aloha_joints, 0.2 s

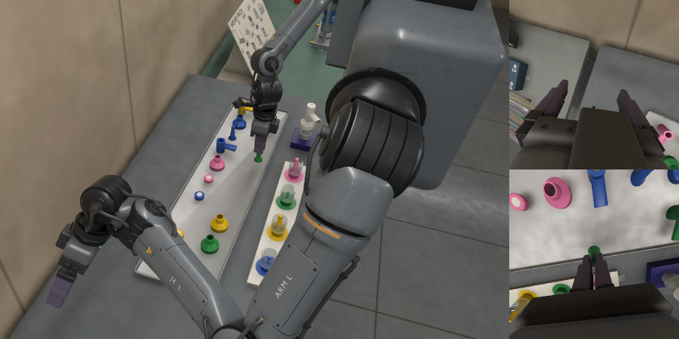R joints 60 68 -114 109 -42 -26 -56, 278 -370 86, 1 0 -100, -3 -100 0, 11. L joints 12 29 -34 106 32 -95 8, 502 298 221, 33 35 -88, 16 -94 -31, 94. Torso joints 651. Base. Camera 100 701 1010, 12 -72 -68, -96 -25 9
[0.206, 0.512, -0.596, 1.849, 0.561, -1.656, 0.146, 1.00, 1.052, 1.194, -1.986, 1.908, -0.734, -0.445, -0.981, 0.11, 0.651, 0.000, 0.000, 0.000]

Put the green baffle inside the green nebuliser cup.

[0.206, 0.513, -0.597, 1.849, 0.562, -1.657, 0.147, 1.00, 1.035, 1.199, -1.985, 2.050, -0.772, -0.556, -0.892, 0.00, 0.651, 0.000, 0.000, 0.000]
